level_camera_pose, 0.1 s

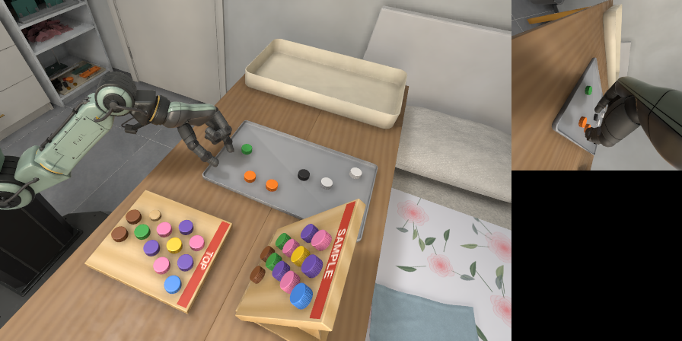R -63 502 480, 61 65 -45, 58 2 82, 23, tips 19 27 149, 20 86 150, 8 52 89, -13 48 80. Base. Camera 574, 4 76 65, 100 -5 0
R484626370561565455558502582023t500500500i500500500m500500500r500500500 B500500500

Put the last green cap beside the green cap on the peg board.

R492628381559565452563499577023
